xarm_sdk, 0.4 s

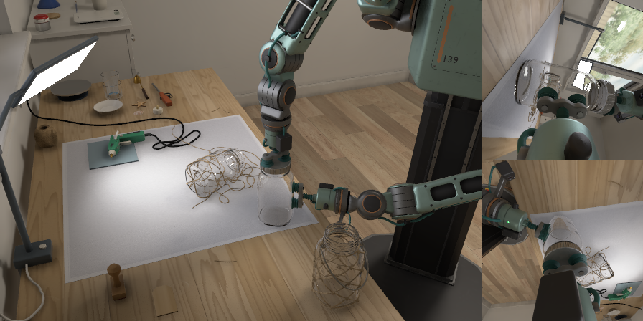R 441 -348 165, 0 0 -100, 81 -59 0, 0. L 430 -305 80, 23 -97 1, 0 1 100, 0. Camera 1340 39 777, -75 -40 -52, -46 89 -2
right.set_servo_cartesian([441.2, -347.6, 165.0, -179.9, -0.2, 53.7])
right.set_gripper_position(0)
left.set_servo_cartesian([429.6, -304.7, 79.8, 89.4, 0.2, 13.4])
left.set_gripper_position(0)

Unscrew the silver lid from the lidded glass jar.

right.set_servo_cartesian([441.7, -351.0, 176.6, -179.2, -1.2, 52.2])
right.set_gripper_position(850)
left.set_servo_cartesian([431.0, -310.9, 73.7, 90.6, 0.0, 13.4])
